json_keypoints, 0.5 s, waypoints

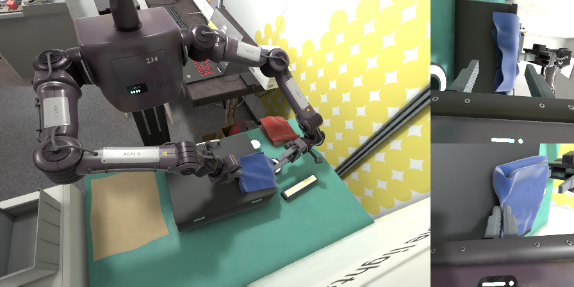R 471 207 143, 6 67 -74, 6 74 67, 3. L 488 392 116, 14 -98 -15, 2 -15 99, 72. Base. Camera 743 -65 848, -50 30 -82, 44 90 6
{"right": {"points": [464.2, 126.9, 232.6, 470.5, 198.2, 135.6, 471.9, 215.4, 151.1]}, "left": {"points": [471.5, 509.2, 133.9, 489.4, 385.0, 161.3, 487.6, 398.6, 70.6]}, "base": [0.0, 0.0, 0.000]}

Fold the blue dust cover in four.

{"right": {"points": [464.5, 127.4, 232.3, 470.8, 199.4, 136.0, 472.1, 214.3, 149.3]}, "left": {"points": [472.2, 486.4, 134.6, 490.2, 362.1, 162.1, 488.3, 375.7, 71.3]}, "base": [0.1, -0.2, 0.000]}
